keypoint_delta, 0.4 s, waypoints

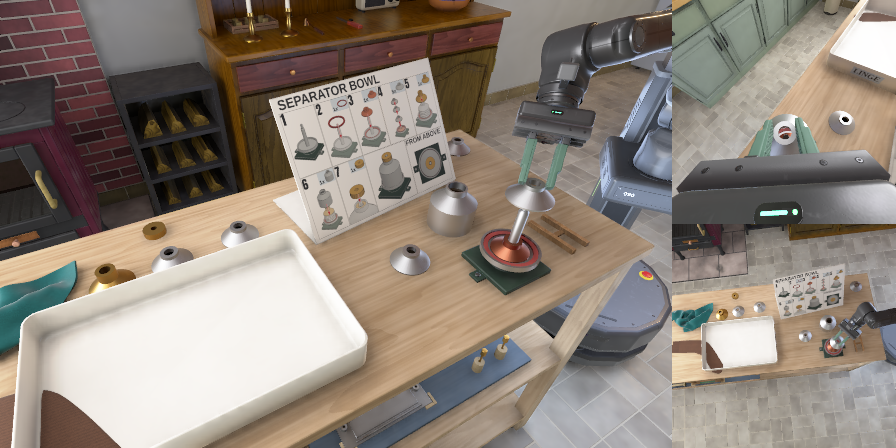R 331 370 556, -29 70 -66, -92 0 40, 31. Base. Camera 574, 0 64 77, 100 0 0

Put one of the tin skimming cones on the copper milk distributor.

R500554500496500503506500499
